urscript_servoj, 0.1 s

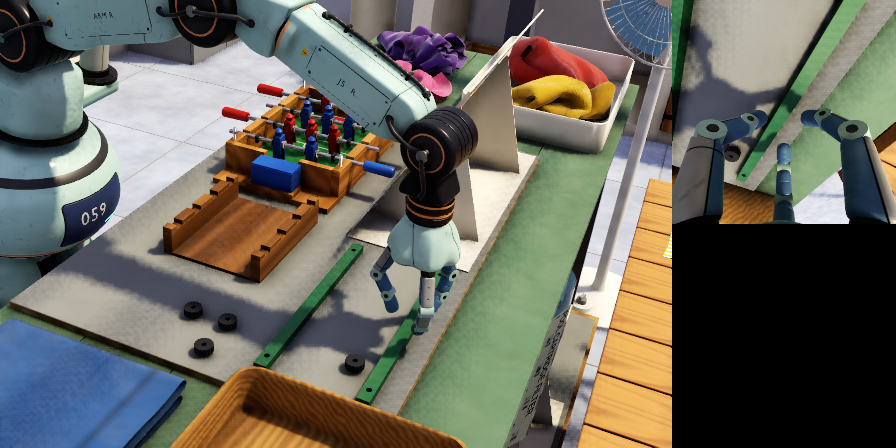R joints 7 57 46 1 67 -8, 649 -87 55, -1 0 -100, 100 0 -1, 45, tips 0 -30 147, 26 15 147, -27 15 147. Torso joints 230. Base. Camera 885 -962 726, -32 79 -52, 91 41 6
servoj([0.1283, 0.9949, 0.8094, 0.0219, 1.1769, -0.1317])
rq_move(174)
set_thumb([0.000, -0.030, 0.147])
set_index([0.026, 0.015, 0.147])
set_middle([-0.027, 0.015, 0.147])
set_torso([0.230])
set_base([0.000, 0.000, 0.0000])

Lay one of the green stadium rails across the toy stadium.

servoj([0.1273, 0.9904, 0.8197, 0.0211, 1.1672, -0.1313])
set_thumb([0.000, -0.031, 0.147])
